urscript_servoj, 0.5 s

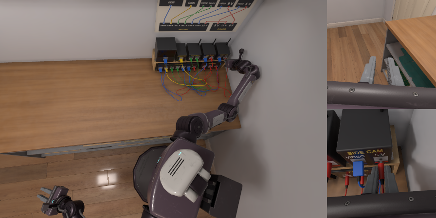R joints -56 39 112 53 -68 -19 42, -57 -877 157, 35 -61 -71, -87 -50 0, 11. L joints 20 75 -37 124 -9 -49 86, 579 299 185, 90 8 -42, 9 -100 0, 21. Torso joints 642. Base. Camera 200 19 1149, 2 -34 -94, -92 -38 12
servoj([-0.9821, 0.6843, 1.9534, 0.9319, -1.1955, -0.3262, 0.7370]) # right
rq_move(230) # right
servoj([0.3526, 1.3032, -0.6456, 2.1603, -0.1589, -0.8538, 1.5090]) # left
rq_move(207) # left
set_torso([0.642])
set_base([0.000, 0.000, 0.0000])

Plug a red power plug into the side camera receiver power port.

servoj([-0.9894, 0.7596, 1.9461, 0.8226, -1.1596, -0.3223, 0.6976]) # right
rq_move(255) # right
servoj([0.3548, 1.2982, -0.6462, 2.1599, -0.1608, -0.8579, 1.5060]) # left
set_base([0.000, 0.000, -0.0008])
